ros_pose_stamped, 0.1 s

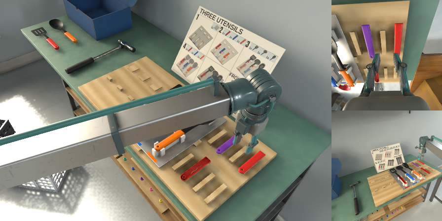R 943 -350 106, 0 0 -100, 0 -100 0, 35. Base. Camera 433 -600 776, 44 54 -71, 77 -63 0
pose: {position: {x: 0.9432, y: -0.3503, z: 0.1059}, orientation: {x: -1.000, y: -0.001, z: 0.001, w: 0.002}}
gripper: {position: 0.0347}
base: {forward: 0.0000, left: 0.0000, turn_left: 0.000}

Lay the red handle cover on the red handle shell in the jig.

pose: {position: {x: 0.9602, y: -0.3849, z: 0.0859}, orientation: {x: -1.000, y: -0.001, z: 0.000, w: 0.000}}
base: {forward: -0.0001, left: 0.0000, turn_left: 0.000}
